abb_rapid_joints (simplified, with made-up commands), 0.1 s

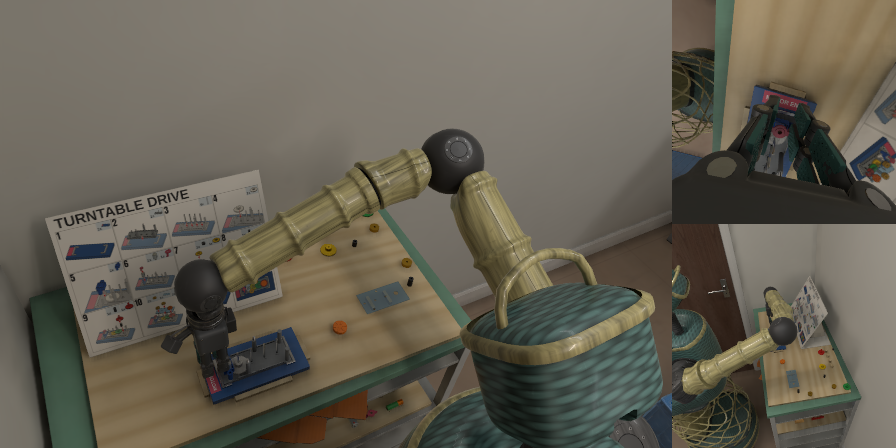R joints 115 -2 78 103 -67 -73 6, 504 296 91, 0 0 -100, 100 5 0, 23. Torso joints 484. Camera -80 359 1059, 63 -32 -71, -37 -92 8
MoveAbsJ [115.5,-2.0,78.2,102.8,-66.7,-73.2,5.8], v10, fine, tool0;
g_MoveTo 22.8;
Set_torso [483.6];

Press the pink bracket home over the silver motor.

MoveAbsJ [115.6,-1.6,78.2,103.3,-66.7,-73.1,5.9], v30, fine, tool0;
g_MoveTo 13.2;
